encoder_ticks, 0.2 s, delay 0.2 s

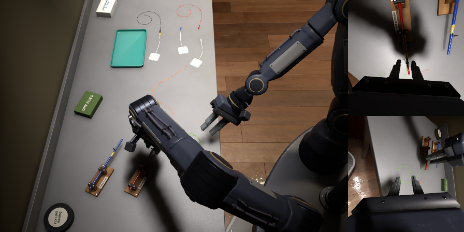R joints -4 26 24 124 15 3 59, 416 41 76, 36 63 -69, 67 34 66, 30. L joints 4 38 17 81 -32 69 -71, 538 192 58, -1 0 -100, 100 -8 0, 28. Torso joints 447. Camera 165 536 1011, 34 -43 -84, -82 -57 -5
2000,2343,2316,3464,2216,2083,2716,30,2097,2484,2241,2966,1680,2839,1237,28,447

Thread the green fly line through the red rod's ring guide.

2000,2343,2316,3464,2216,2083,2716,30,2114,2471,2230,2976,1685,2825,1354,28,447
